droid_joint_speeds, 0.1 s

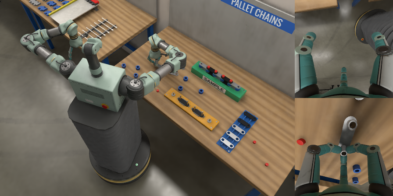R joints 83 30 -94 89 -126 98 55, 540 -148 859, 0 0 -100, -90 43 0, 12, tips 0 -14 132, 12 7 132, -12 6 132. L joints 104 78 -92 132 -120 120 -76, 332 362 1008, 0 0 -100, 0 -100 0, 142, tips 0 82 147, 71 -41 147, -71 -41 147. Torso joints 358. Base. Camera -677 -608 2294, 51 23 -83, 36 -93 -4

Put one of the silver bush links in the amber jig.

[0.09, 0.59, 0.02, 0.81, -0.05, 0.12, 0.29, 1.00, 0.000, 0.014, -0.009, -0.016, -0.005, -0.015, 0.014, -0.013, -0.018, 0.00, 0.00, 0.00, -0.01, 0.00, 0.00, -0.01, 0.00, 0.000, 0.000, 0.000, 0.000, 0.000, 0.000, 0.000, 0.000, 0.000, 0.000, 0.000, 0.000, 0.00]
